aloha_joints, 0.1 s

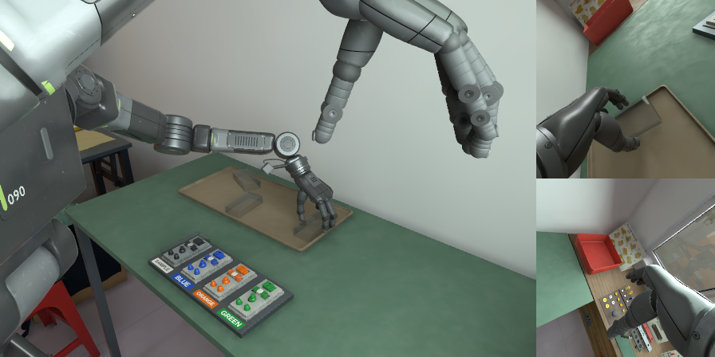R joints 115 30 -77 71 -103 92 -141, 581 -179 535, -1 -1 -100, 100 0 -1, 96, tips 15 -12 123, 21 106 124, 4 106 125, -13 107 122, -28 104 102. L joints 25 52 -19 65 85 -57 -53, 492 466 31, 1 -1 -100, -83 56 -2, 66, tips 15 -6 124, 24 -87 125, 6 -88 125, -10 -40 66, -21 -39 60. Torso joints 316. Base. Camera 529 -522 661, -14 88 -45, 99 14 -3
[0.434, 0.904, -0.335, 1.128, 1.480, -1.001, -0.933, 0.69, 0.015, -0.006, 0.124, 0.024, -0.087, 0.125, 0.006, -0.088, 0.125, -0.010, -0.040, 0.066, -0.021, -0.039, 0.060, 2.011, 0.529, -1.345, 1.244, -1.793, 1.613, -2.458, 1.00, 0.015, -0.012, 0.123, 0.021, 0.106, 0.124, 0.004, 0.106, 0.125, -0.013, 0.107, 0.122, -0.028, 0.104, 0.102, 0.316, 0.000, 0.000, 0.000]

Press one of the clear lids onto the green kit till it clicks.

[0.436, 0.904, -0.335, 1.127, 1.479, -1.001, -0.933, 0.67, 0.015, -0.009, 0.124, 0.024, -0.084, 0.125, 0.006, -0.085, 0.125, -0.010, -0.040, 0.066, -0.021, -0.039, 0.060, 2.011, 0.529, -1.345, 1.243, -1.793, 1.613, -2.458, 1.00, 0.015, -0.012, 0.123, 0.021, 0.106, 0.124, 0.004, 0.106, 0.125, -0.013, 0.107, 0.122, -0.028, 0.104, 0.102, 0.316, 0.000, 0.000, 0.000]
